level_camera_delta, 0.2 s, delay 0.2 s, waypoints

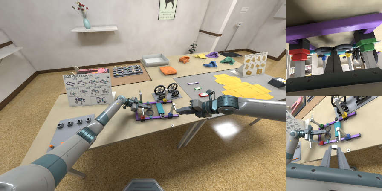R 242 512 392, -49 76 43, 81 58 -9, 20. L 46 668 555, 87 48 10, -12 0 99, 0. Base. Head 0 43. Camera 711, 0 68 73, 100 0 0

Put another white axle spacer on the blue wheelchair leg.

R503529513524494484480 L500505500499500502505 B500500500 E502500
